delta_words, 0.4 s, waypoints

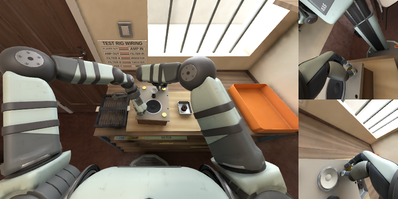R 76 511 448, 0 100 1, 77 0 63, 5, tips 13 26 105, 13 51 105, 6 36 62, -8 34 55. L -51 512 255, 0 100 -3, -67 2 74, 2, tips 20 -30 103, 13 -51 104, 6 -38 53, -8 -36 47. Base. Head 0 55. Camera 635, 0 82 57, 100 0 0

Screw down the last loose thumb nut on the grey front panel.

R right 3 down 1 away 1 ccw 3 open 23t500488500i499522499m500500500r500500500 L right 4 up 2 away 6 tipaway 1 ccw 3 open 15t491512501i500491501m500501509r500502509 B500500500
